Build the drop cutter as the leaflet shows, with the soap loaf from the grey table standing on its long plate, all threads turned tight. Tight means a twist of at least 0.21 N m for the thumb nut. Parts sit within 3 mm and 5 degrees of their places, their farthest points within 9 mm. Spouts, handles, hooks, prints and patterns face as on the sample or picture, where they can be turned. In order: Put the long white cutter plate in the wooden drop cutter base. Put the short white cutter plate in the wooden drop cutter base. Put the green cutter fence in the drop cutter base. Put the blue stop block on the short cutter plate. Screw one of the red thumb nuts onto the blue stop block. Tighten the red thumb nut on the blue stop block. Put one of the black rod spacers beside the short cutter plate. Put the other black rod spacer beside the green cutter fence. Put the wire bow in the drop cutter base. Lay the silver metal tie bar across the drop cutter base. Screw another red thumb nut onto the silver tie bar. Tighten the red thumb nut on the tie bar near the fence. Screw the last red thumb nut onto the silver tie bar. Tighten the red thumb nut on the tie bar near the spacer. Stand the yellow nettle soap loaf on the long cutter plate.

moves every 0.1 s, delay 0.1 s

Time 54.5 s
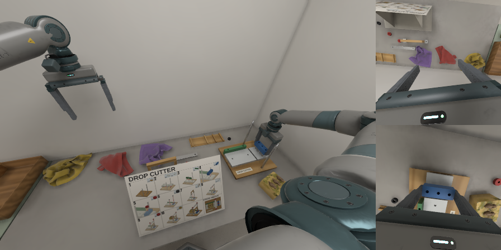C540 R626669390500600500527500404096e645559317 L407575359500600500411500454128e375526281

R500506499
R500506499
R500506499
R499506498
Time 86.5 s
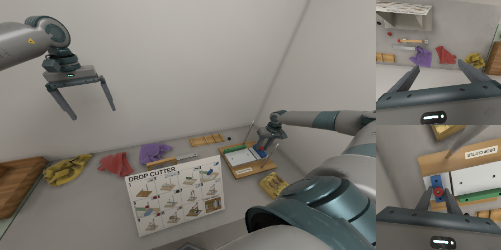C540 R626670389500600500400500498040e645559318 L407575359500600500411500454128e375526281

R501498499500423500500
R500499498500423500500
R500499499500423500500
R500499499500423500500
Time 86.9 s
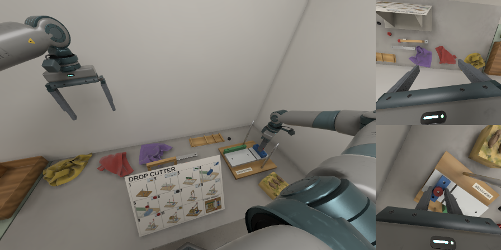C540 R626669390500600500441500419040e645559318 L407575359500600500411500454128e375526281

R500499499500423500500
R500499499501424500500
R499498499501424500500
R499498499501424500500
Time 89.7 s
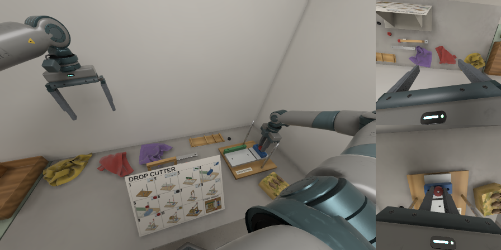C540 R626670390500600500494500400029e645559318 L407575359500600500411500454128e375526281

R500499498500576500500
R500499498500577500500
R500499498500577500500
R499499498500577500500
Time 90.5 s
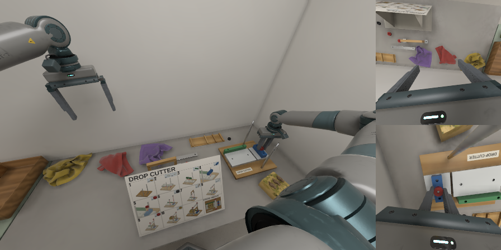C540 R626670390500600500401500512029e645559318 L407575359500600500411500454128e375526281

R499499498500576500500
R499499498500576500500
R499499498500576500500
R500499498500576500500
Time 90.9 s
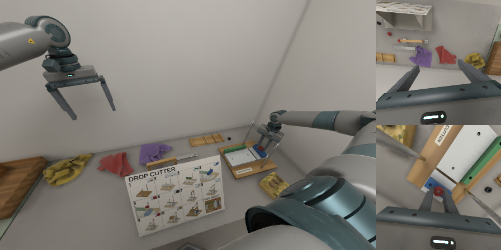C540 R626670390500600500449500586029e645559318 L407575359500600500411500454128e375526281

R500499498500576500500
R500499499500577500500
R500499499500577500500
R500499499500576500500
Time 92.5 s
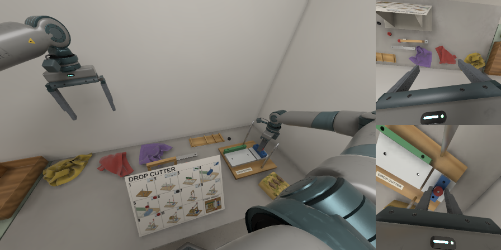C540 R626670390500600500567500574040e644560318 L407575359500600500411500454128e375526281

R499498498500432500500
R499498498500429500500
R499498498500429500500
R500498498500428500500
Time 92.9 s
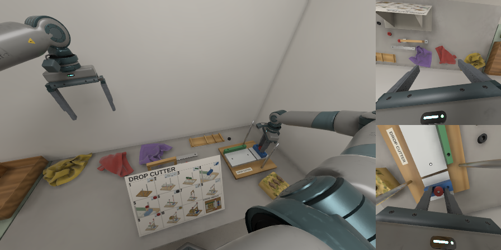C540 R626670390500600500510500600040e645559318 L407575359500600500411500454128e375526281

R500498498500428500500
R500498498500428500500
R500498498500429500500
R500499498500429500500
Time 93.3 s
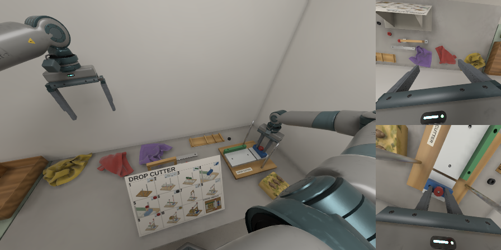C540 R626670389500600500431500572040e645559318 L407575359500600500411500454128e375526281

R500499499500428500500
R500499499500428500500
R500498499500428500500
R500498498500428500500
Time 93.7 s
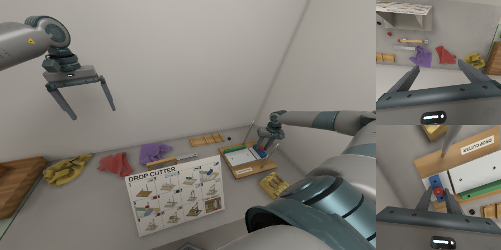C540 R626670390500600500401500514040e645559318 L407575359500600500411500454128e375526281

R500498498500428500500
R500499498500429500500
R500499499500429500500
R500499499500429500500
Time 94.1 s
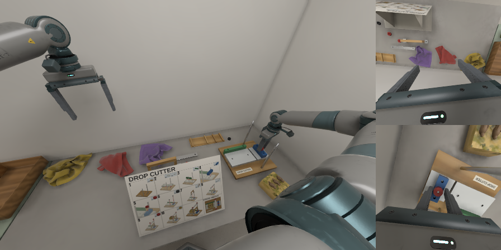C540 R626670390500600500425500434040e645559318 L407575359500600500411500454128e375526281

R500499499500432500500
R500498499500449500500
hold
hold
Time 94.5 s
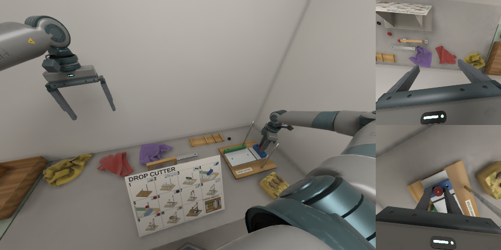C540 R626670390500600499473499404040e645559318 L407575359500600500411500454128e375526281

hold
R500499498
hold
R500499498501501500481
R500499498501505500500
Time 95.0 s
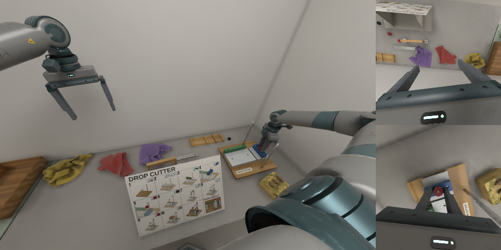C540 R626670390500600499479499402040e645559318 L407575359500600500411500454128e375526281

R500498498500512500500
R500498498500528500500
R499498498500545500500
R499498498500557500500
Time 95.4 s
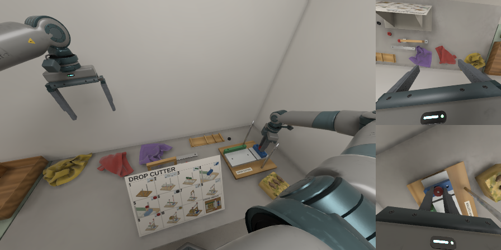C540 R626670390500600500463500407029e645559318 L407575359500600500411500454128e375526281

R499499498500564500500
R499498498500566500500
R499498498500567500500
R499498498500567500500
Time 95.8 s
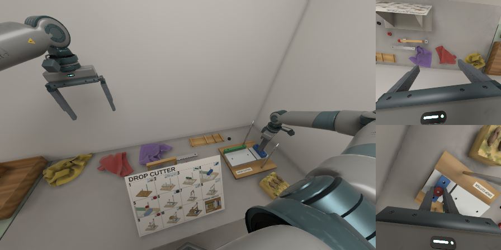C540 R626670389500600500414500450029e645559318 L407575359500600500411500454128e375526281

R499498498500567500500
R499499499500567500500
R499499499500567500500
R499498499500567500500
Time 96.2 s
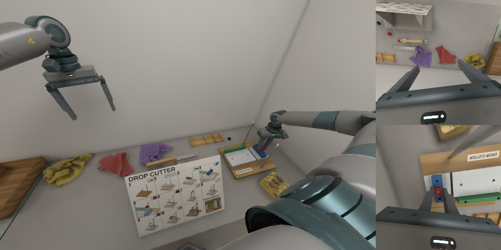C540 R626670389500600500401500510029e645559318 L407575359500600500411500454128e375526281

R500498499500565500500
R500498499500557500500
R500498499500547500500
R500498499500539500500
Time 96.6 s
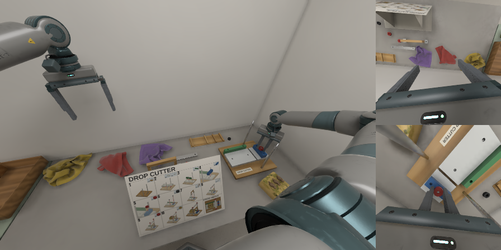C540 R626670390500600500435500576029e645559318 L407575359500600500411500454128e375526281

R500498499500535500500
R500498499500533500500
R500498499500532500500
R500498498500496500500
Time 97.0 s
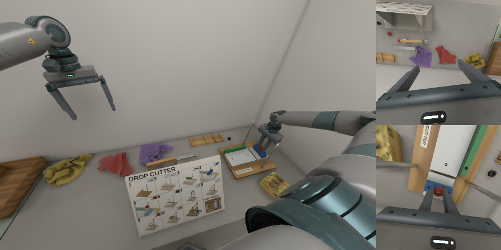C540 R626670390500600500463500593029e645559318 L407575359500600500411500454128e375526281

hold
hold
hold
hold
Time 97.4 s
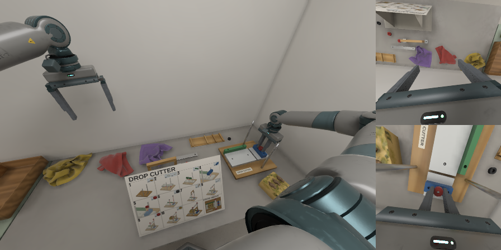C540 R626670390500600500462500592029e645559318 L407575359500600500411500454128e375526281

R500499498500502500500
R500499498500506500500
R500499498500509500500
R500499498500509500500
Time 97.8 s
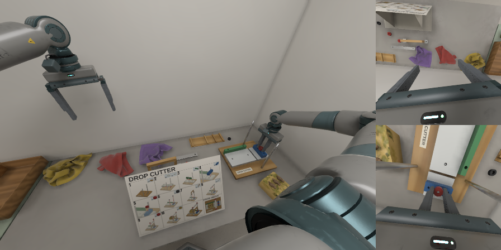C540 R626670390500600500462500592029e645559318 L407575359500600500411500454128e375526281

R500498498500507500500
hold
hold
hold
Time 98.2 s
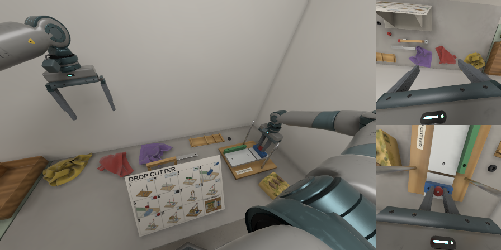C540 R626670390500600500468500595029e645559318 L407575359500600500411500454128e375526281

hold
R500498498500501500513
hold
hold
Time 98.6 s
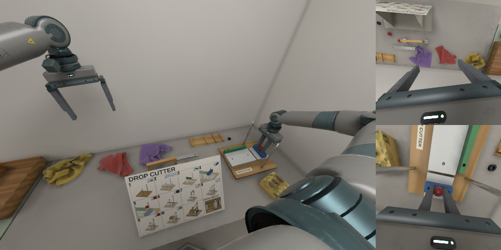C540 R626670389500600500469500595042e645559318 L407575359500600500411500454128e375526281

R499499499
hold
hold
hold
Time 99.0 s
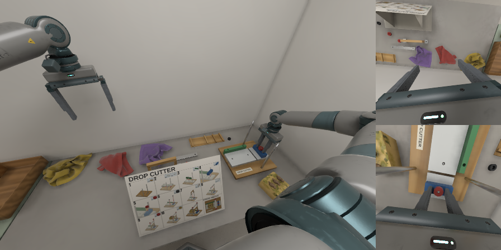C540 R626670390500600500469500595042e645559318 L407575359500600500411500454128e375526281

hold
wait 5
R499488498
R497478497
R493471495500496502500
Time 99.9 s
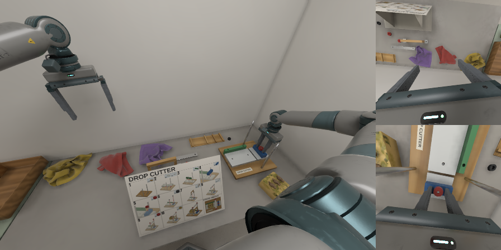C540 R626668389500600500469500595042e645557317 L407575359500600500411500454128e375526281

R487471492499491505500
R480474488497485508500
R474476485496480509494
R469480482494478510500
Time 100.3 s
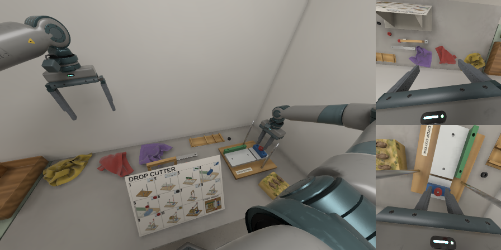C540 R621660387494600497458500591036e645551316 L407575359500600500411500454128e375526281

R465483480494477510500
R461487477493477510500
R458491475492477510500
R453496472492477509500
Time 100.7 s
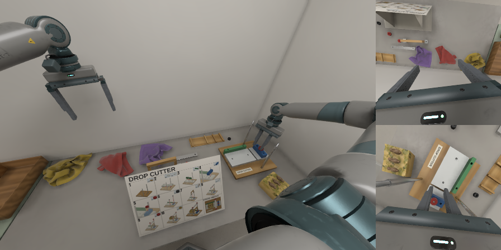C540 R609655381485598488437500577036e645551316 L407575359500600500411500454128e375526281

R449501470491477509500
R443507467491477508500
R441511465490477508500
R440514464490476507500
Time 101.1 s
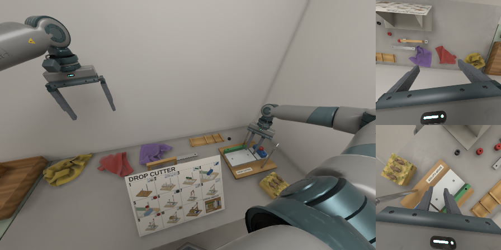C540 R595657373481595476421500562036e644558318 L407575359500600500411500454128e375526281

R440515464489477506500
R442514465489477506500
R443514466489477505500
R445513466489477504500
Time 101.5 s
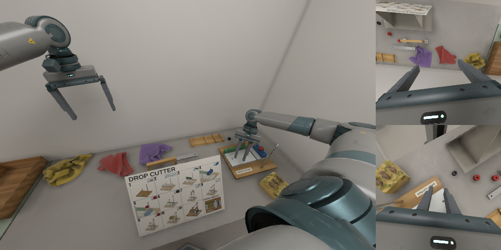C540 R577661362483590461409500541036e639575322 L407575359500600500411500454128e375526281

R447513467489476503500
R449512468489477502500
R451512470489478502500
R459510474490481501500e457534523
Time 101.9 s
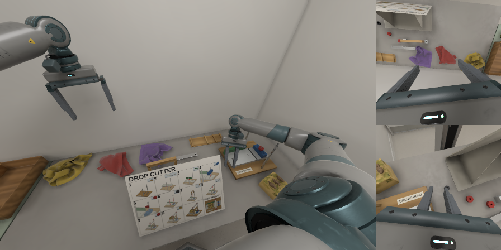C540 R559666351493584445401501514036e625596330 L407575359500600500411500454128e375526281

R467507479492484501500e465520521
R480504487495490500500e477509516
hold
hold
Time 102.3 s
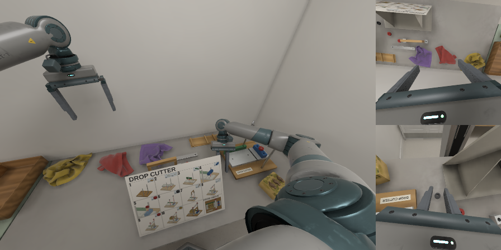C540 R551669346500580439400501500036e618601335 L408575359500600500411500454128e376526281

hold
hold
hold
hold
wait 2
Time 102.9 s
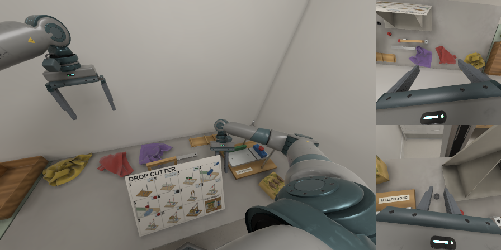C540 R551669346501579439400501499036e617601336 L407575359500600500411500454128e376526281

R500511498
R500523499
R500534498499500501500
R500537499
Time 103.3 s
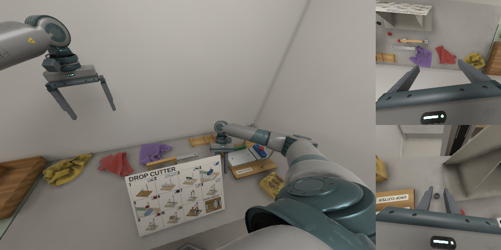C540 R551674346501579439400500499036e616603335 L407575359500600500411500454128e376526281

R500535499
R500531499
R500521499
hold
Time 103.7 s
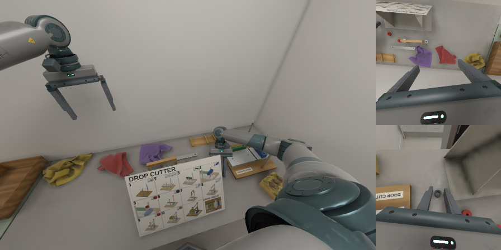C540 R551684346500578438400500499036e613608334 L408575359500600500411500454128e376526281

hold
R500501499
hold
hold
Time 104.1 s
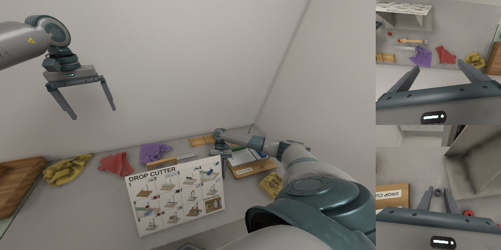C540 R551685346500579438400500499036e613609334 L407575359500600500411500454128e376526281

hold
hold
R499498499501500500475
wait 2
R500499499
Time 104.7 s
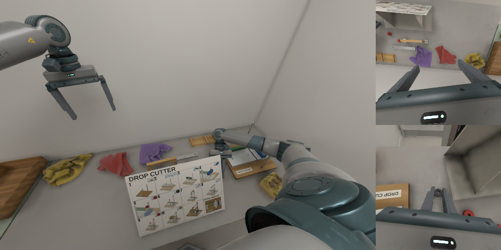C540 R551685346500579439400500499024e613608334 L407575359500600500411500454128e376526281

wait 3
R500490498
R501481499500499499500
R504477499500496500500
R509478500499491500500
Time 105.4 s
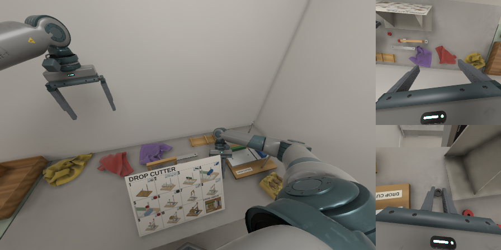C540 R551683346501579439400500499024e614607334 L408575359500600500411500454128e376526281

R515481501499486500500e499487509
R520483501499482500500e499483512
R525484503500479499500e500479513
R528484503500476499500e500476514
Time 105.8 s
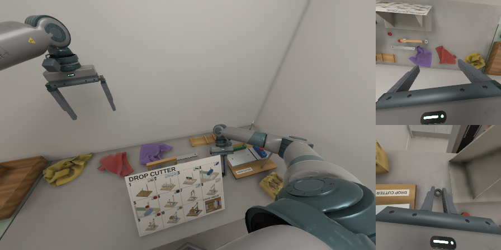C540 R555678347508579439401500487024e614604336 L407575359500600500411500454128e376526281

R530485503500475499500e501473514
R531485504500474500500e502474512
R531485504500474500500e503477509
R531485504500474500500e504478507
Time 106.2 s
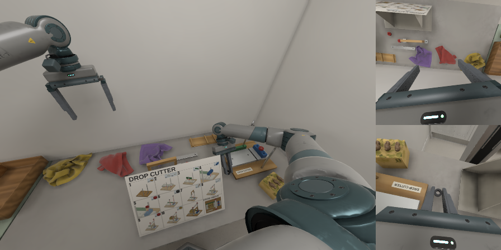C540 R564673348523579443407500462024e615596340 L407575359500600500411500454128e376526281

R531485505500474500500e505480505
R530485505500474500500e505483503
R529484505500473499500e506481503
R529484505500473499500e507481502
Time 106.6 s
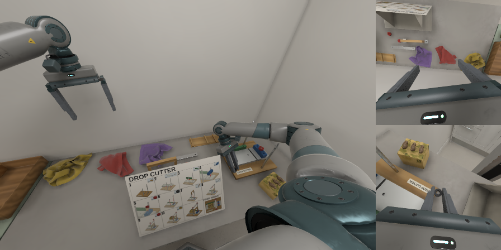C540 R573669350538579452422500438024e618589341 L407575359500600500411500454128e376526281

R528484505500474499500
R528484505500474500500
R528483504500474500500
R528482504500474500500
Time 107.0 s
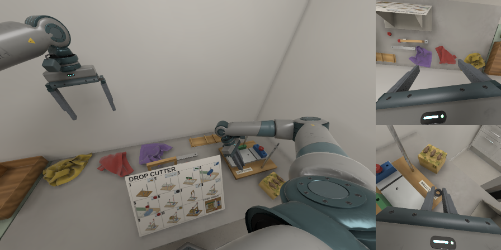C540 R582665352550579465442500418024e621583341 L407575359500600500411500454128e376526281

R527481504500474499500
R525480504500474499500
R524479504500474499500
R524478503500474500500
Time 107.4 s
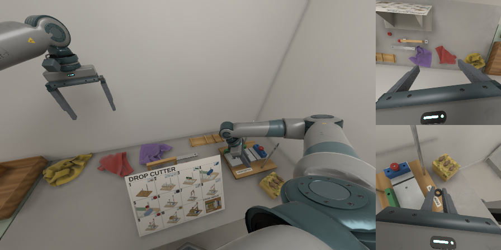C540 R591659354558579480468500405024e626578337 L407575359500600500411500454128e376526281

R523476502500474500500
R521473500500474500500
R516471498500477499500
R512468496500480499500
